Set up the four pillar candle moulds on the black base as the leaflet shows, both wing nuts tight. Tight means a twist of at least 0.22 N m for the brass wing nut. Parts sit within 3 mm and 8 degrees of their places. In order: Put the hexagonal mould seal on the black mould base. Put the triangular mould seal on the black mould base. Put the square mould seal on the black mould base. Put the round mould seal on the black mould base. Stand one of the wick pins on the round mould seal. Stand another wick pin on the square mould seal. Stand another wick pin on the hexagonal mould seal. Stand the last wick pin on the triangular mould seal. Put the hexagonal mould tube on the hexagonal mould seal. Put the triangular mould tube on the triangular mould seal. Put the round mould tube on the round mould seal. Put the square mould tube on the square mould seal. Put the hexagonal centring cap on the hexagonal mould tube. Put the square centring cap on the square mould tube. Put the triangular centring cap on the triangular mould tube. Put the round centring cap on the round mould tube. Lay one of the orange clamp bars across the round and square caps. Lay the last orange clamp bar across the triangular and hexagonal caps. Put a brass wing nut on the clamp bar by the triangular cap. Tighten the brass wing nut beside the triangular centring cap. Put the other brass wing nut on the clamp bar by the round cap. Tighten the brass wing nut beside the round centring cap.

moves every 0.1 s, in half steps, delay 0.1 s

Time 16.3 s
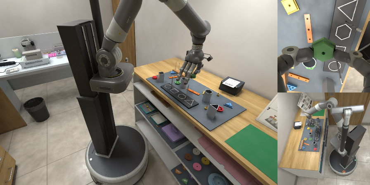C536 R585613452503600497417501444034t500469658i530595676m500527660r470599675e504488433

R452578470r500499500
R467586480499500502500
R482580490r500498501
R494566498r500497501e542528494
R500546500e532522496
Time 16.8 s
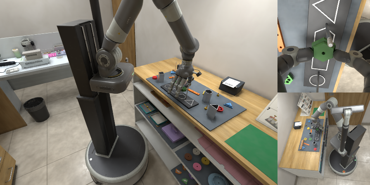C536 R573634445503600496418500443034t500469658i530595676m500527660r470598675e508491431

R500528500e518512500
R500510500e507504501
Re502500501
hold
hold
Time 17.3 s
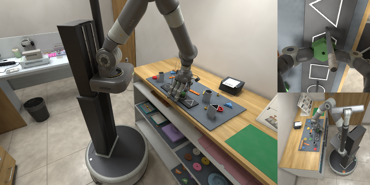C536 R573641445503600496418500443034t500469658i530595676m500527660r470595676e513494431

R498504499496508502500
R498508499493516505500e512506529
R499512502496512505500e512506529
R502514501e510506519
R500512497e508504512
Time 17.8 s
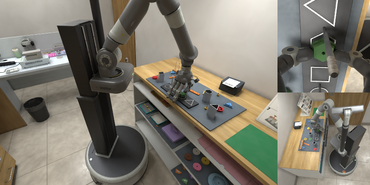C536 R573643445500600493413496450034t500469658i530595676m500527660r470595676e515495435

R498508499e505502510
R499508502e504502511
R500506500e504502511
R500504500e502502507
hold
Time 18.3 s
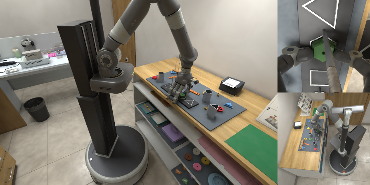C536 R573646444500600493414496450034t500469658i530595676m500527660r470595676e517496438

hold
hold
Rt500504499m500494498
R498502499t500501500m500499500e501500508
Rt500498500m500502500e500498513
R500500500t500497500m500503500
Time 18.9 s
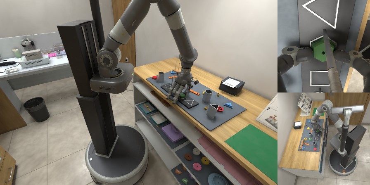C536 R573646444500600493414496450034t500469659i530595676m500527660r470595676e517496439

R500498500t500495500m500505500
Rt500494500i500509496m500507500r500508496
R500498500t500496500i500517491m500505500r500518490
Ri500521487r500520488
Ri500518487r500518488
